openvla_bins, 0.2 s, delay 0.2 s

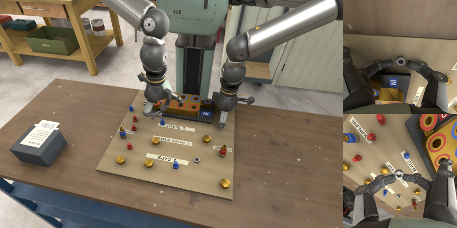R -42 -3 726, 3 70 72, 68 -54 49, 13, tips 0 -18 129, 23 92 138, 0 13 130, -23 92 137. L 205 22 815, 2 69 72, -26 70 -66, 27, tips 0 24 129, 23 -102 129, 0 -21 131, -23 -102 129. Base. Camera 618, -2 -70 -71

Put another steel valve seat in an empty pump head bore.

130 110 147 128 107 107 0 128 128 128 128 128 128 128 128 128 128 128 128 128 128 128 128 128 128 55 128 128 128 128 128 128 128 128 128 128 128 128 128 128 128
